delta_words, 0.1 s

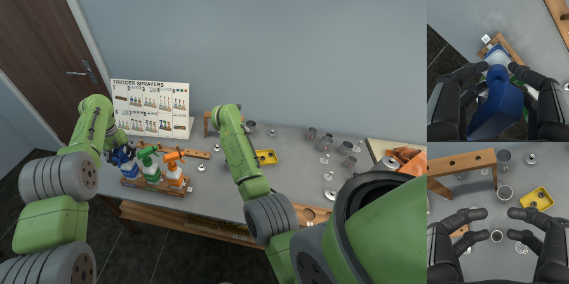R 95 603 591, 22 82 53, 92 0 -38, 25, tips 18 -21 131, 18 21 131, -18 21 131, -18 -21 131. L -366 636 487, 0 100 0, 82 0 58, 29, tips 19 22 146, 18 -22 147, -18 -22 146, -18 22 147. Base. Head -22 48. Camera 804, 0 74 67, 100 0 0

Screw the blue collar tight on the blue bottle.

R right 0 open 1t500500500i500500500m500500500r500500500 L right 1 near 1 cw 2 close 9t500495500i500505500m500505500r500495500 B500500500
